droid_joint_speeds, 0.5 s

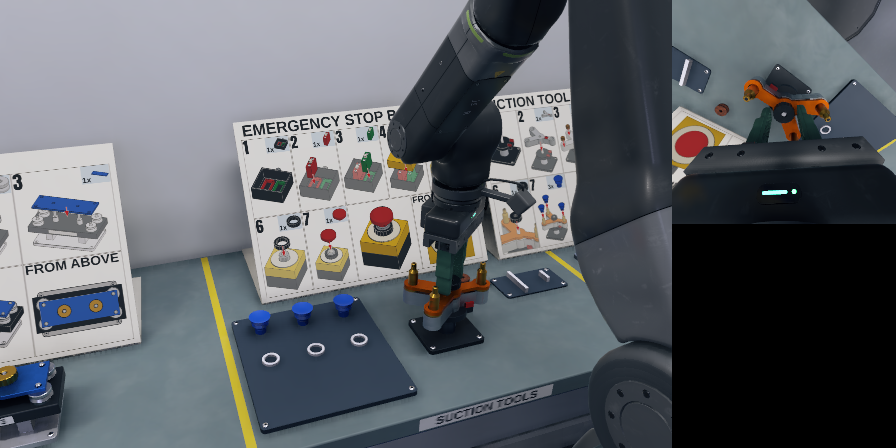R joints 18 34 104 0 42 145, 423 -184 99, 0 0 -100, -29 96 0, 37. Torso joints 509. Base. Camera 8 401 548, 67 -59 -46, -67 -75 -1

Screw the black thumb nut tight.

[0.00, 0.00, 0.00, 0.00, 0.00, -2.21, 0.67, 0.000, 0.000, 0.000, 0.000]
